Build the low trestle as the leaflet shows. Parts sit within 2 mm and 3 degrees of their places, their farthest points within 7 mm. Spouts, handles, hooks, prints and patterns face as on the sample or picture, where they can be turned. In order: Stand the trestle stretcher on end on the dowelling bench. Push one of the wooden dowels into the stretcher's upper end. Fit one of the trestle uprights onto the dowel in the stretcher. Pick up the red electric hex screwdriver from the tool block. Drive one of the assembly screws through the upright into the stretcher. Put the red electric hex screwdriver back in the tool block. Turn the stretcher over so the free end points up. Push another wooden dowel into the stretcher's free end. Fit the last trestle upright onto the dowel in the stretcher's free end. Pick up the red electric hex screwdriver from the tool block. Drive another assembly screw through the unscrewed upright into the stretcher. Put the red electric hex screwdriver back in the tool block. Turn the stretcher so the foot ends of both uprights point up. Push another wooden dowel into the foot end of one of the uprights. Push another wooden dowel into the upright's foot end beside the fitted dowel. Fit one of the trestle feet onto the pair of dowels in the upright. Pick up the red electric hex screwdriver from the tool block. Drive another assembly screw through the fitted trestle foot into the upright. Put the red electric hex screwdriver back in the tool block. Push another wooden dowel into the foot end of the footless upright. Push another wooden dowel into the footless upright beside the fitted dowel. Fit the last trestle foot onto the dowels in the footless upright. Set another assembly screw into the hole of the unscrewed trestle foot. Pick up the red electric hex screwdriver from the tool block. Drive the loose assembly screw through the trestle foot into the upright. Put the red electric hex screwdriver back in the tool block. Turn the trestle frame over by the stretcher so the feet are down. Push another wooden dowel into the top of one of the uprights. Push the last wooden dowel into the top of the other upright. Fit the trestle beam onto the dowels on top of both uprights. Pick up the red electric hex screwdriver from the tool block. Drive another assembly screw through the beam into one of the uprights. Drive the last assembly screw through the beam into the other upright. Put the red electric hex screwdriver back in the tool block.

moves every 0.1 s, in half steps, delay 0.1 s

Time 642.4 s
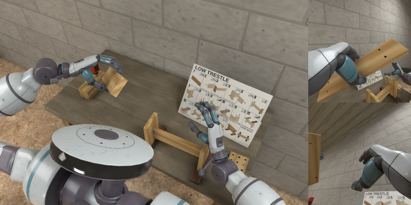C550 R534720419439500579529407522090t522503653i530613655m506613655e613730274 L448683437577561481442555440065t522485653i530400654m506400655e295713392

R562466544491472520500 L576444483492512471500
R556468542489474520500 L590470493492514473500
R546470538486480517500 L585494504491512477500
R536472529486484515500e506476518 L574508509492508482500
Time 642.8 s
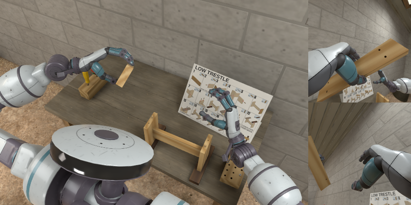C550 R545714427426497567535413534090t522503653i530613655m506613655e614726280 L464674434584546472447562442065t522486653i530401654m506400655e303704407

R528472521487486511500 L562514509495506485500
R520478513490492506500 L542510506498504489500
R511490507495498503500 L520506503
R503494503497500503500 L508502500499500498500
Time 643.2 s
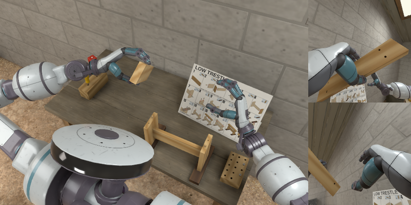C550 R550709431421497561537418544090t522503653i530613655m506613655e615722282 L476676436587537466450564442065t522486653i530401654m506400655e308700416

R502492500498498501500 L506500501499500498500
R502494500 L508502502
R503494503498500501500 L510502502500500498500
R503494503498498501500 L510502502500502498500
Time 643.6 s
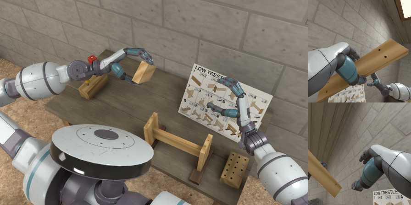C550 R551708432420497560538420546090t522503653i530613655m506613655e615721282 L478677436587535466451565442065t522486653i530401654m506400655e310699418

R503494503498498501500 L510502500500502498500t503446484m501521494
R503496503 L510502500
R503494503498498501500 L508500502499502496500e507510512
R504494501 L508500502e510516511
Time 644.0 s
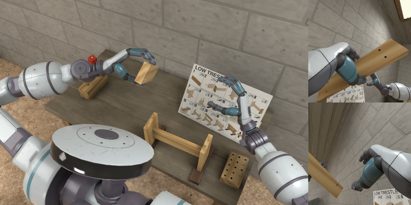C550 R552706433419497559538421548090t522503653i530613655m506613655e615720283 L480677436587535465451565442065t521486653i530401654m506401655e311699420

R503494503498498501500e500500502 L510502502e511518513
R503494503e502488500 L510500502499502496500
R503494503498498500500e502488500 L512500501
R503496503498498501500 L512502501
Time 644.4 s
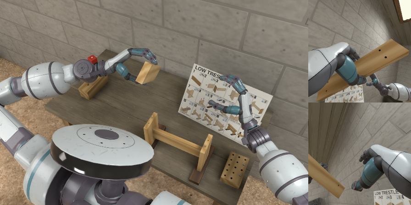C550 R553705433418498558537422550090t522503653i530613655m506613655e616719283 L482678437587532464452565442065t521486653i530401655m506401655e314703423

R503494503498498501500 L510498500499500498500
R504494501498498501500 L508500500499500496500
R504494501 L508502500
R503494503498498501500 L510502502500502498500
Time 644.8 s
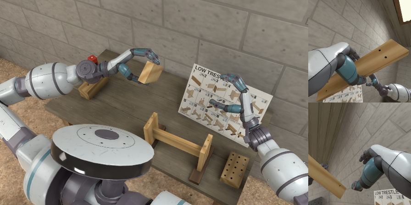C550 R554704434418498557538423552090t522503653i530613655m506613655e616718283 L484678437588530463453566441065t521486653i530401655m506401655e315705425

R503494503 L510498502500502498500
R503494503498498501500 L510500502499502498500
R503494503496498501500 L510502500
R498488510494496501500 L528506505498502493500
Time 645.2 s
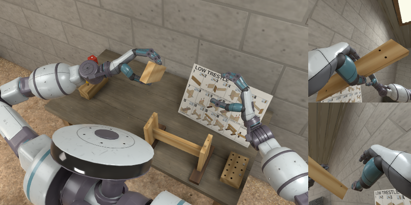C550 R554703434417498555538425554090t522503653i530613655m506613655e616717284 L486679437588529462453566442065t521486653i530401655m506401655e318707427

R491480519493494502500 L549510510496504489500
R489476528491494504500 L562516515495506486500
R485482529491496502500 L572516515494508484500
R476490521496498501500 L583520514492508482500
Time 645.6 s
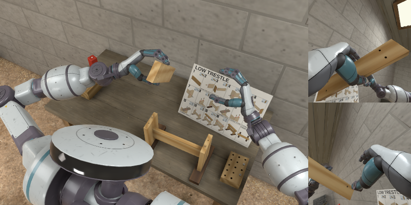C550 R552699439414500552537429560090t522503653i530613655m506613655e616715289 L497681439588521458456568441065t521486653i530401655m506401654e333723439

R474498512 L592520512492508482500
R486500505 L592522512492508482500e630628533
L585520512494508482500e628628514
L569516511494506484500
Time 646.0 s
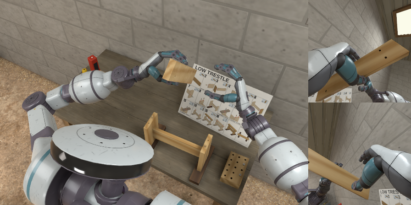C550 R548698441414500551536429561090t522503653i530613655m506613655e616716291 L518685442587505450461570440065t521486653i530401655m506401654e359749447

L548512507495504488500
L520504503t505445484m500520495
hold
hold
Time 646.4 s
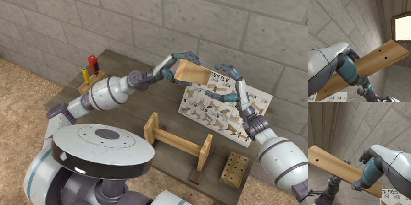C550 R548698441414500551536430561090t522503653i530613655m506613655e616716291 L525687443586500448464571439065t521486653i530401655m506401654e370759446

L498498500
hold
hold
hold
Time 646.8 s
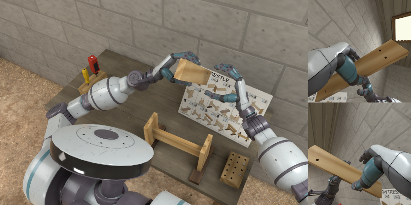C550 R548698441414500551536429561090t522503653i530613655m506613655e616716291 L525687443586500449464571439065t521486653i529401654m505401654e370759446

hold
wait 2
R498498500
R497496497
R497496497
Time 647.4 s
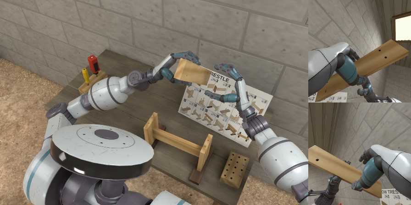C550 R548698441414500551536429561090t522503653i530613655m506613655e616716291 L525687443586500449464571439065t521486653i529401654m505401654e369759446

hold
hold
hold
R486500507
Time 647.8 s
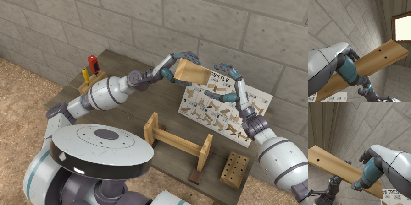C550 R548698441414500552536429561090t522503653i530613655m506613655e616716291 L525687443586500449464571439065t521486653i529401654m505401654e369759446

R472498514498502500500
R462498522496502499500e500506527
R457500525
R459500523
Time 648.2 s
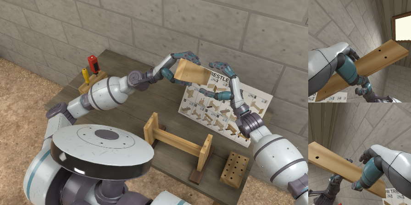C550 R540697445415501552537430562090t522503653i530613655m506613655e616718297 L524687443586500449464571439065t521486653i529401654m505401654e369759446

R466500521
R473500516
R476500513
hold
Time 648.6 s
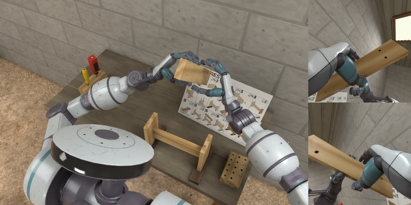C550 R534697449415501552537430562090t522503653i530613655m506613655e615722303 L525687443586500449464571439065t521486653i529401654m505401654e369759446

R496500501
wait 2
Rt500502500i500499500m500498500
Rt500506500i500496500m500495500
hold
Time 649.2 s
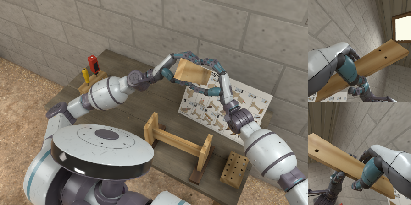C550 R533697449415501552537430562086t522505653i530612655m506611655e615723303 L524687443586500449464571439065t521486653i529401654m505401654e369759446

Rt500505500i500496500m500495500
R500500500t500505500i500496500m500495500
Ri500496500m500495500
Rt500504500i500496500m500495500
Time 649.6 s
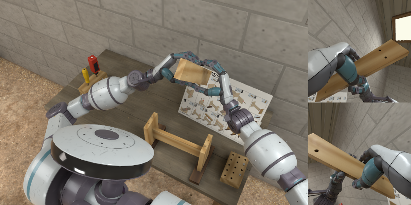C550 R533697449415501552537430562074t522511653i530607655m506604655e615723303 L524687443586500449464571439065t521486653i529401654m505401654e369759446

Rt500504500i500496500m500495500
Rt499500500i500496500m500495500
Rt500499500i500496500m499500500
Ri500495500
Ri500500499
Rt501520499i500489499m501492499
Rt502541493i500476496m501485497
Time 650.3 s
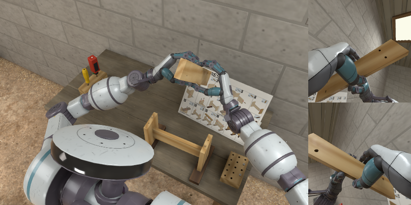C550 R533697449415501552537430562068t522513653i530601654m505601655e615723303 L524687443586500449464570439065t521486653i529401654m505401654e369759446

Rt504554485i500465493m501480495
hold
Rt505554484i499464492m500478495
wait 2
Lt503458491i500528495m501515497
L500500500500500500500t501485499i500510499m500505499
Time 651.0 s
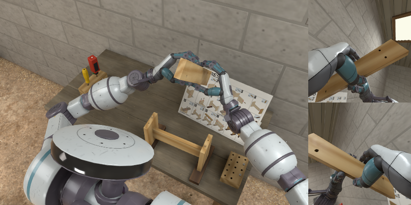C550 R533697449415501552536430562065t522515654i530600654m505600655e615723303 L524687443586500448464571439065t521486653i529401655m506401655e369759446

Lt500501500i500499500m500499500
hold
Li500499500m500499500
Lt500499500i500499500m500499500
Lt500501500i500497500m500497500
Lt500505500i500493500m500493500
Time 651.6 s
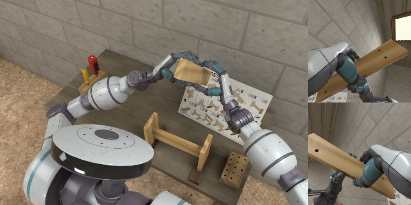C550 R533698449415501552537430562064t522515654i530600654m505600655e615723303 L525687443586500448464571439071t521490653i529398655m505398655e369759446

Lt501507499i500491500m500491500
Lt501507500i500490500m500490500
Lt500505500i500492500m500492500
Li500496500
